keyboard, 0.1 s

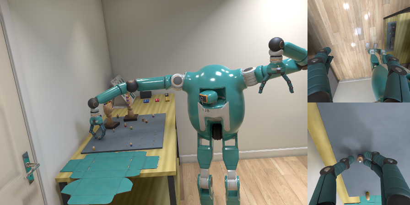R -450 673 1779, -1 100 2, 99 2 -15, 21, tips 0 -19 145, 12 19 147, -12 18 146. L 596 383 1419, 0 100 0, -96 0 29, 126, tips 0 75 145, 12 -74 147, -12 -74 147. Base. Camera 1560, -3 26 97, 99 11 0

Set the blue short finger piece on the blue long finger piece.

R> x9
